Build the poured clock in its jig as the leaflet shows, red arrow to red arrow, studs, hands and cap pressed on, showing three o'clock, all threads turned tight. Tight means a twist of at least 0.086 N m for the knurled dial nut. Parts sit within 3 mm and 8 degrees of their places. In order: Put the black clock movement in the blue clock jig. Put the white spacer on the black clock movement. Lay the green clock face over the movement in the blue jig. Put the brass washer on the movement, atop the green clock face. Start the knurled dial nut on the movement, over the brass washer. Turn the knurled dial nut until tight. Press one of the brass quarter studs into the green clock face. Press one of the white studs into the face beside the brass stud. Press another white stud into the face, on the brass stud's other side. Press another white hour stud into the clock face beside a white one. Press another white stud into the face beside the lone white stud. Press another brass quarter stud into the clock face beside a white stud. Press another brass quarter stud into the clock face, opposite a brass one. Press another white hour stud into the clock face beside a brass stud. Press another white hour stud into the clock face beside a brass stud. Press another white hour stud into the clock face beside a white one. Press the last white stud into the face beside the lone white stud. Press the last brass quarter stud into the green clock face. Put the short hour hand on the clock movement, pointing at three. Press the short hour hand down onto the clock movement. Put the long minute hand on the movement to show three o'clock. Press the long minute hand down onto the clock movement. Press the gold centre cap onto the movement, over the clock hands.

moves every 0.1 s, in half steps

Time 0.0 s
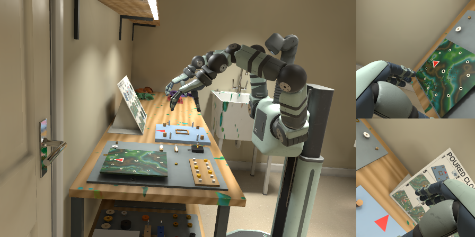C514 R507569640501600500400501495080t513490603i518589604m503590605r489590602e600507628 L515562524500600500600500504081t513510603i518411604m503411605r489410602e597522495

R501498501 L501498501
R501494501 L501494501
R503480503e497482500 L503480503e499482501
R503462503e497464500 L504462501e499464501
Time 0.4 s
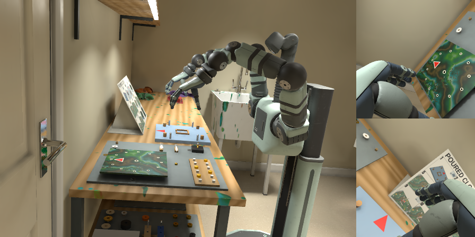C514 R507566640501600500400501495080t513490603i518589604m503590605r489590602e600506628 L515559524500600500600500504081t513510603i518411604m503411605r489410602e597520495

R504452501e499456501 L504452501e499456501
R503452500e499458501 L503452500e497456503
R501458501e496460502 L501456501e496458502
R501472501e493464499 L501470501e496466496
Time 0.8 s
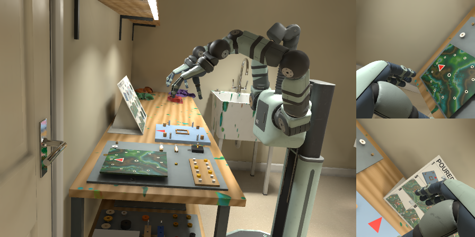C514 R507557640501600500400501495080t513490603i518589604m503590605r489590602e600496628 L515549523500600499600500504081t513510603i518411604m503411605r489410602e597510496

R501488501 L501488501
hold
hold
hold
hold
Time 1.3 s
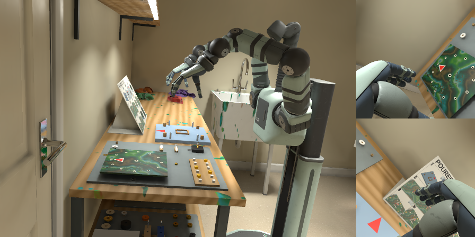C514 R507556640501600500400501495080t513490603i518589604m503590605r489590602e600494628 L515548523500600500600500504081t513510603i518411604m503411605r489410602e597508495

B501501501
B504510510
B509524524
B513538538
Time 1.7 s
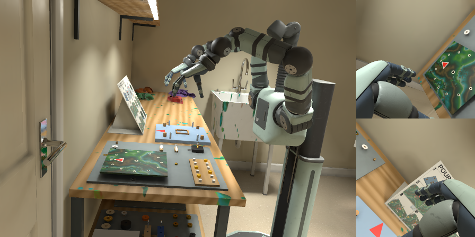C514 R504556633501600499400501492080t513490603i518589604m503590605r489590602e597494622 L516547517500600498600500507081t513510603i518411604m503411605r489410602e599508489

B516546545
B516546546
B514539539
B510527527
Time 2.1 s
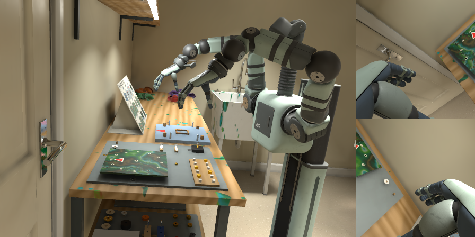C514 R494556591501600501402502479080t513490603i518589604m503590605r489590602e588494596 L521549477501600501598499521081t513510603i518411604m503411605r489410602e607509465

B504511512
hold
hold
hold
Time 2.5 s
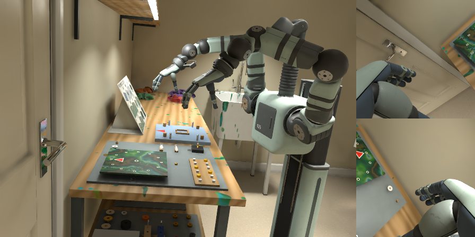C514 R494556589501600500403501477080t513490603i518589604m503590605r489590602e587494593 L523548476500600499597500522081t513510603i518411604m503411605r489410602e609508462

hold
hold
hold
hold
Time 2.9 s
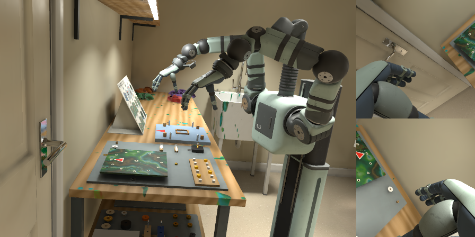C514 R493556587501600501403501477080t513490603i518589604m503590605r489590602e587494592 L523549474500600500597500522081t513510603i518411604m503411605r489410602e609508461

hold
R520518505500482500500t500503501i500497501m500497500r500497500e499500499 L505504494515482495500t500497501i500503501m500503500r500504500
R541540502500464500500t500505501i500495501m500495500r500495500e500500500 L512510481532462491500t500494501i500507501m500507500r500507500
R560558503500448500500m500495500r500495500e496498510 L514512475541452491500t500490501i500510501m500510500r500510500e501506493
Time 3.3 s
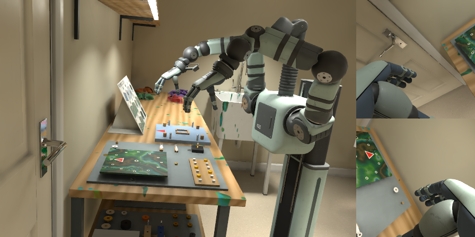C514 R498560588501600501407501464080t513492604i518586605m503587605r490587602e587494592 L524550473503599512593493535081t513508604i518415605m503414605r490414602e608509461

R574570505500436500500t500504500i500495500m500495500r500495500e489496527 L516512474545448489500t500489500i500510500m500511500r500510500e508500497
R580576507499430501500t500505500i500495500m500495500r500495500e479496541 L517512475546446491500t500489500i500510500m500511500r500510500e507504493
R580578510499428501500t500505501i500498500m500499500 L519514476546444488500t500489500i500510500m500511500r500511500e506510487
R578578509500428500500t500518501i500491501m500495500 L517514475546444488500t500489500i500510500m500511500r500511500e508514483
